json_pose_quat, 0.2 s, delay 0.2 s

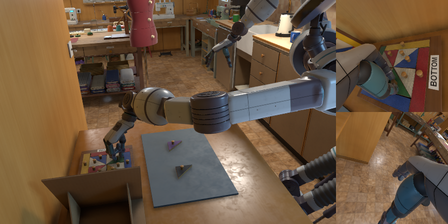R 560 -546 224, 0 0 -100, 100 0 0, 119, tips 21 -14 152, 30 130 154, 6 130 155. L 925 281 41, -1 0 -100, -46 -89 1, 3, tips 22 -41 154, 24 -74 155, 9 -55 88. Base. Camera 433 1197 738, 24 -87 -44, -97 -25 -4
{"right": {"position": [0.560, -0.546, 0.224], "rotation": [0.000, 0.707, 0.707, 0.000], "gripper": 0.119, "thumb": [0.021, -0.014, 0.152], "index": [0.030, 0.130, 0.154], "middle": [0.006, 0.130, 0.155]}, "left": {"position": [0.925, 0.281, 0.041], "rotation": [0.004, 0.971, -0.238, -0.007], "gripper": 0.003, "thumb": [0.022, -0.041, 0.154], "index": [0.024, -0.074, 0.155], "middle": [0.009, -0.055, 0.088]}, "base": [0.000, 0.000, 0.000]}

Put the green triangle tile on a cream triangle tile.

{"left": {"position": [0.925, 0.281, 0.049], "rotation": [0.004, 0.971, -0.238, -0.005], "gripper": 0.006, "thumb": [0.021, -0.038, 0.154], "index": [0.023, -0.077, 0.155], "middle": [0.009, -0.055, 0.089]}}
